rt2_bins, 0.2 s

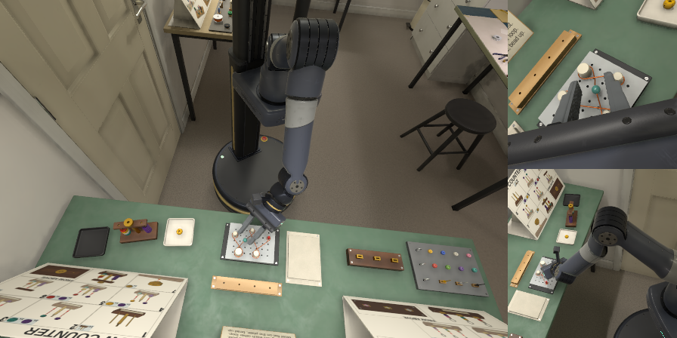R 501 -380 63, 18 -73 -66, -97 -23 -1, 34. Camera 680 -506 802, -43 30 -85, 50 86 6

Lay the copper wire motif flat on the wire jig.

0 125 143 157 128 128 128 116
